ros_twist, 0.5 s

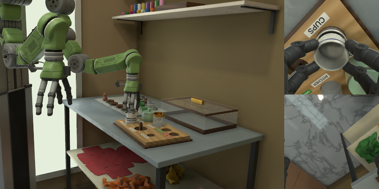R 323 -373 209, 0 0 -100, 0 100 0, 126, tips 18 -74 147, 18 74 147, -18 74 147, -18 -74 147. L 490 104 91, 0 0 -100, 15 99 0, 34, tips 19 25 146, 18 -25 146, -18 -25 146, -18 25 146. Base. Camera 737 -1198 429, -15 97 -19, 99 16 3

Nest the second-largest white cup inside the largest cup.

right_twist: {linear: {x: 0.000, y: 0.000, z: 0.000}, angular: {x: 0.00, y: 0.00, z: 0.00}}
right_gripper: {position: 0.126}
right_thumb: {thumb_x: 0.000, thumb_y: 0.000, thumb_z: 0.000}
right_index: {index_x: 0.000, index_y: 0.000, index_z: 0.000}
right_middle: {middle_x: 0.000, middle_y: 0.000, middle_z: 0.000}
right_ring: {ring_x: 0.000, ring_y: 0.000, ring_z: 0.000}
left_twist: {linear: {x: 0.000, y: 0.000, z: -0.024}, angular: {x: 0.00, y: 0.00, z: 0.00}}
left_gripper: {position: 0.019}
left_thumb: {thumb_x: 0.000, thumb_y: 0.000, thumb_z: 0.000}
left_index: {index_x: 0.000, index_y: 0.000, index_z: 0.000}
left_middle: {middle_x: 0.000, middle_y: 0.000, middle_z: 0.000}
left_ring: {ring_x: 0.000, ring_y: 0.000, ring_z: 0.000}
cmd_vel: {linear: {x: 0.000, y: 0.000}, angular: {z: 0.000}}
